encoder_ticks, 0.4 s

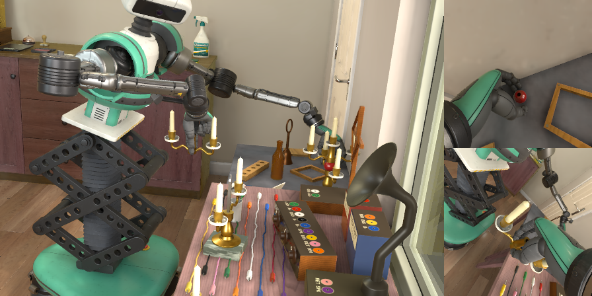R joints 63 100 -50 127 134 -72 -82, 351 -267 199, 2 7 -100, -20 98 6, 17, tips 15 30 125, 24 61 126, 6 63 126, -10 43 55, -22 42 51. L joints 70 32 -49 48 67 -42 16, 750 271 21, 4 -37 -93, -99 -13 0, 44, tips 15 -17 124, 24 -76 125, 6 -76 125, -10 -40 66, -21 -39 60. Torso joints 129. Base. Camera 695 -1703 703, -17 93 -32, 98 20 6
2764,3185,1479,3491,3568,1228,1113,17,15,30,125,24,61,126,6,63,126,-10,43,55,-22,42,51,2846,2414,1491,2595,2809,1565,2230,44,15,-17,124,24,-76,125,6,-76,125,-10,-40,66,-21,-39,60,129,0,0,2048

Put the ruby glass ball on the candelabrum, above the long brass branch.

2765,3186,1480,3492,3569,1227,1114,2,16,42,121,23,53,124,6,56,123,-10,44,55,-21,42,51,2845,2412,1491,2592,2809,1567,2229,33,15,-23,124,24,-71,125,6,-71,125,-10,-40,66,-21,-39,59,129,0,0,2048
